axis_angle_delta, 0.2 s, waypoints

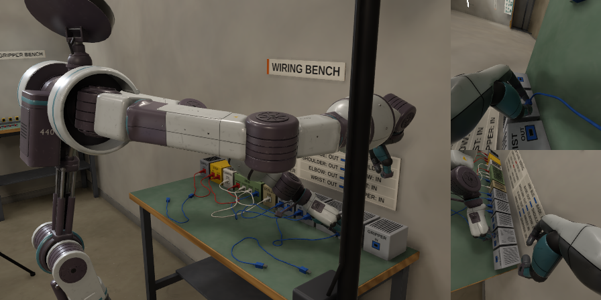R 762 -584 305, 15 -13 -98, 63 77 0, 14, tips 24 34 133, 26 83 136, 9 55 93. L 759 -432 53, 68 -6 -73, 0 100 -8, 3, tips 22 -41 153, 24 -73 155, 9 -56 79. Base. Camera -370 -1276 739, 58 77 -27, 80 -60 -2

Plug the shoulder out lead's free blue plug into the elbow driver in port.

right position: 0.0 0.0 0.0; gripper: 1.4; thumb: 0.0 -0.1 0.0; index: -0.1 -0.1 0.0; middle: 0.0 0.0 0.0
left position: 0.2 0.0 0.0; gripper: 0.0; thumb: 0.1 -1.5 -0.5; index: 0.2 1.4 -0.5; middle: 0.0 0.0 0.1
base: 0.0 0.0 0.0
